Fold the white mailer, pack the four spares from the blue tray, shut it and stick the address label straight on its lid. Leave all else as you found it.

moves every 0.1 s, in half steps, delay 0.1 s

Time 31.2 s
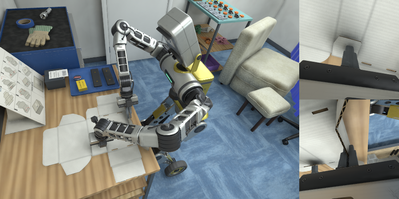C547 R491716407515590460594500535003e472624487 L456722366483598514592511537000e528642334

L499516504494500497500
L502504500500500500500
L503484494508500501500
L508462485516500504500
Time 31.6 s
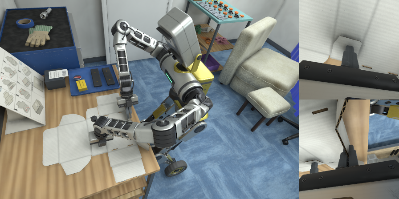C547 R491716407514590460594500535003e472624487 L456725366485598509592511537000e526642336

L512448469519500508500
L518450456521500509500
L523444448521500507500
L533438450519500506540
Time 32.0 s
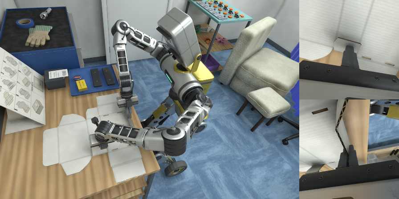C547 R491716407515590460594500535003e472624487 L459715360480596522592511538000e536642328

L556448475516502502500
L578466506513504496500
L588478525509504491500e567494478
L591484532509504491500e565498482
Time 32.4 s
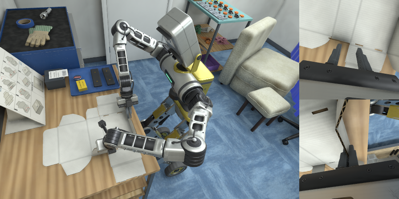C547 R491716407515590460594500535003e472624487 L471704355479592534592507538040e551643320

L592490536507504493500e567504484
L592494536505504495500e568508487
L592500538
L592506538
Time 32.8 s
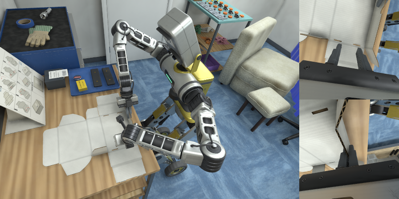C547 R491716407515590460594500535003e472625487 L490701362484591539594501535040e567643317

L592508538
L592510534502500498500
L594516522
L590526509500500498500
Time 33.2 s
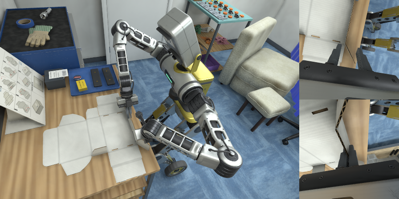C547 R491716407515590460594500535003e472624487 L511703370484591539594501535040e583651315

L564552502
L531572494500500498516
L494550465
L465518439500500500517
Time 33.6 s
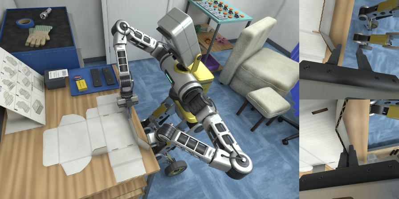C547 R491716407515590460594500535003e472624487 L525713371485591539593500535049e598661318

L452502448
L447500471
L442500493
L436500508
